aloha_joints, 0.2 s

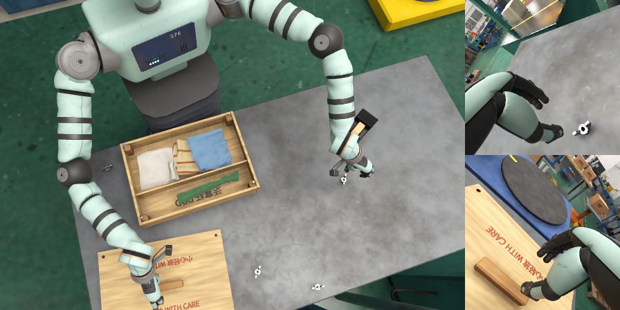R joints 55 41 -36 60 57 -76 61, 662 -332 975, 0 0 -100, 96 -29 0, 42, tips 13 12 104, 17 66 105, 3 67 105. L joints 93 50 -123 63 94 -56 109, 633 389 974, -1 0 -100, -68 -74 1, 36, tips 13 -15 105, 18 -63 105, 3 -64 105. Torso joints 336. Base. Camera 709 -121 2091, -27 15 -95, 47 89 1
[1.624, 0.876, -2.149, 1.099, 1.633, -0.970, 1.899, 0.45, 0.013, -0.015, 0.105, 0.018, -0.063, 0.105, 0.003, -0.064, 0.105, 0.964, 0.716, -0.622, 1.053, 1.003, -1.331, 1.063, 0.52, 0.013, 0.012, 0.104, 0.017, 0.066, 0.105, 0.003, 0.067, 0.105, 0.336, 0.000, 0.000, 0.000]

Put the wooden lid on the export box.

[1.635, 0.889, -2.156, 1.126, 1.621, -0.970, 1.918, 0.46, 0.013, -0.015, 0.105, 0.018, -0.063, 0.105, 0.003, -0.065, 0.105, 0.954, 0.727, -0.619, 1.080, 1.004, -1.341, 1.077, 0.52, 0.013, 0.012, 0.104, 0.017, 0.066, 0.105, 0.003, 0.067, 0.105, 0.336, 0.000, 0.000, 0.000]
